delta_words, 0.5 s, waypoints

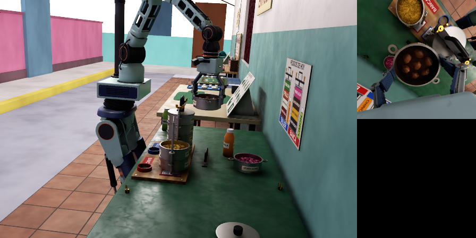R 139 272 1406, 0 100 1, -79 0 62, 121. Base. Camera 548, 1 25 97, 100 -5 0

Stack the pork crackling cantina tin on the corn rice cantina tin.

R left 132 up 17 near 134 cw 4 close 9 B500500500
